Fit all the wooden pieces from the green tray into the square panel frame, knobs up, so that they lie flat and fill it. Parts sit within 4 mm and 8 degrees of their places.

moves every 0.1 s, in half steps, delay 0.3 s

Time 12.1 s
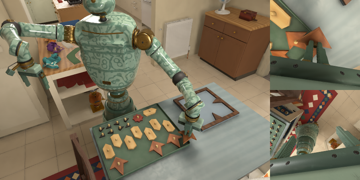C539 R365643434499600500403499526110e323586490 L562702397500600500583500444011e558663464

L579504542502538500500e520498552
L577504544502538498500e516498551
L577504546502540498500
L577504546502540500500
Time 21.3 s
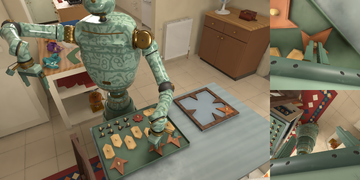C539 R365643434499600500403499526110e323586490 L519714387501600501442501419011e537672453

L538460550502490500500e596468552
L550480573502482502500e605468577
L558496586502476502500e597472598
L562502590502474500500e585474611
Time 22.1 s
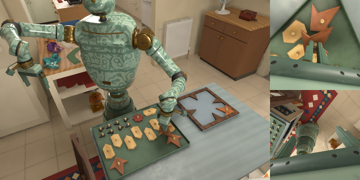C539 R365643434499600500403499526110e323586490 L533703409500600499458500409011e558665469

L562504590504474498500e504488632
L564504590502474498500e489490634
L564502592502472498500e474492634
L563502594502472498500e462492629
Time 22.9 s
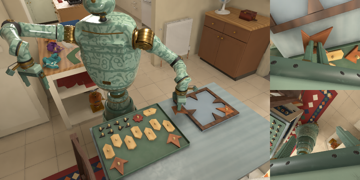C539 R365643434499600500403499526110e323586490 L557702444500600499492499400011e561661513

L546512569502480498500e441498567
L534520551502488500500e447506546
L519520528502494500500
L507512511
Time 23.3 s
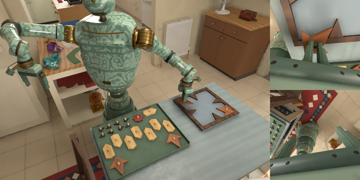C539 R365643434499600500403499526110e323586490 L570703465500600499512500401011e552660530

hold
hold
hold
hold
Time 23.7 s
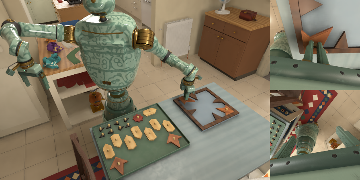C539 R365643434499600500403499526110e323586490 L574706470500600500516500401011e546662534

hold
L500500496
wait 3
L498516498
L498528498
L498530498
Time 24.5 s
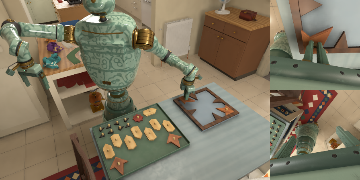C539 R365643434499600500403499526110e323586490 L574705470500600500516500401011e546661534

L498524498
L498518498
L498516498e473510509
L496512498
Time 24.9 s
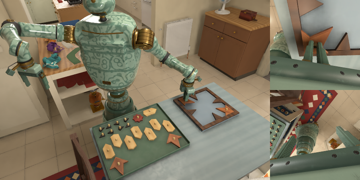C539 R365643434499600500403499526110e323586490 L574709471500600500516500401011e544664533

L496508498
hold
hold
L500502496
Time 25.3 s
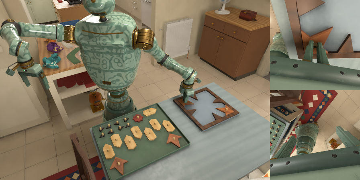C539 R365643434499600500403499526110e323586490 L573712471500600500516500401011e541666532

hold
L500502496500500500513
hold
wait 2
L498500498
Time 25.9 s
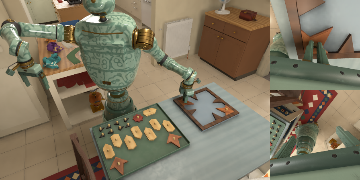C539 R365643434499600500403499526110e323586490 L573713471500600500516500401011e540667532

L498484496
L497468490
L488464465500494500500
L475472436500486502503
L464486411500478502500e548492461
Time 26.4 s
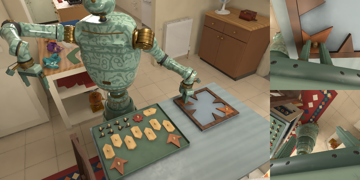C539 R365643434499600500403499526110e323586490 L573711471500600500516500401024e541666533

L461496400500474500500e544502443
L458502396500470500500e541504435
L456502396500470502500e539500429
L456504396498470502500e532498426
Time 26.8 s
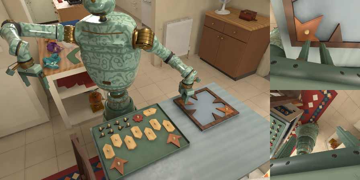C539 R365643434499600500403499526110e323586490 L569705460500600500525500403027e553662527

L456504394498470502500e526498423
L456504394498468500500e519498419
L454504394498468502500e511496418
L454504394498470502500e503496417
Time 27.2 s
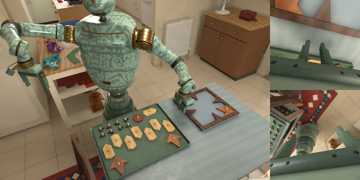C539 R365643434499600500403499526110e323586490 L560705440500600501545501411027e563662508

L454504394498470502500e493498418
L457506398498470502500e486502423
L459508406498472502500e479506434
L466518427498476502500e475512458
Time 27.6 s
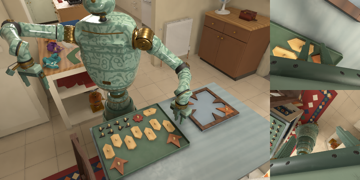C539 R365643434499600500403499526110e323586490 L552705419501600501564501423027e566660485

L476526450498480502500e478516482
L487522473498488500500
hold
L497506494
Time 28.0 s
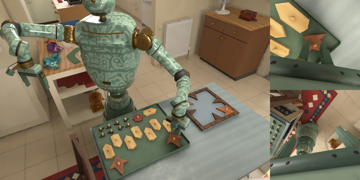C539 R365643434499600500403499526110e323586490 L545706401500600502578501438027e561662467

hold
L500508496
L500520498500500502500
L500532498
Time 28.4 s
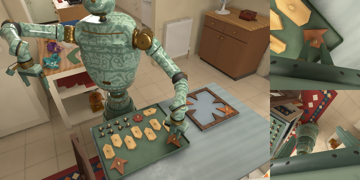C539 R365643434499600500403499526110e323586490 L543708398500600501581500442027e558663465

L500532498
L500524498
L500516496
hold
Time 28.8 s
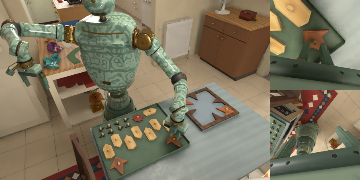C539 R365643434499600500403499526110e323586490 L543711398500600501581501442027e556665466

hold
L500504496500500500473
hold
hold
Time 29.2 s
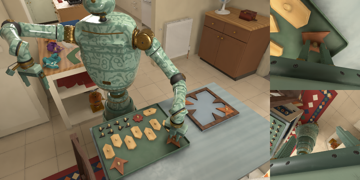C539 R365643434499600500403499526110e323586490 L543714398500600501581501442027e555666466

hold
L500500498
L500484498
L504466500
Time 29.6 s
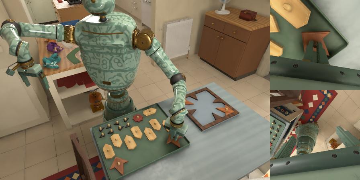C539 R365643434499600500403499526110e323586490 L543714398500600501581501442011e555666466

L518454516500502500500e546470535
L537454540502506500500e557464560
L553470565502512500500e556470588
L565488579502518500500e542480608
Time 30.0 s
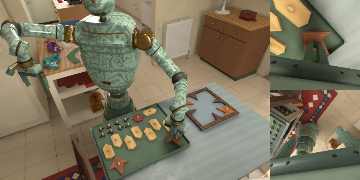C539 R365643434499600500403499526110e323586490 L544709399500600500581500442011e558664466

L570500585502522500500e525492618
L572502587502524500500e509500620
L572504589502524498500e497506617
L572502589502522498500e486506614
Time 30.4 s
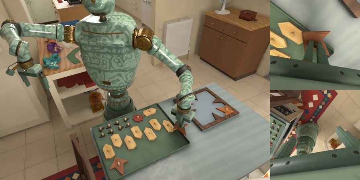C539 R365643434499600500403499526110e323586490 L555703413500600500575500434011e566660478

L572502589502522498500e478506607
L572504589502522498500e469506600
L572504591502524498500e464506592
L572504591502524500500e463506585
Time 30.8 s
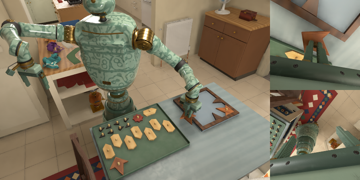C539 R365643434499600500403499526110e323586490 L569702432499600500563500422011e566661498

L572504591502524500500e462506575
L572504591502522498500e463504564
L570502591502522498500e462504556
L570502591502522500500e467504546
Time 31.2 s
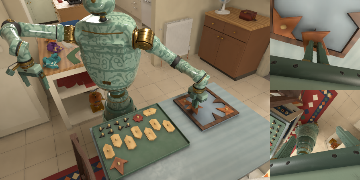C539 R365643434499600500403499526110e323586490 L584703450499600500549500413011e561662513

L570502591502524500500
L570504591502524500500
L566506585502522498500e482502522
L559508578500520498500e485504514
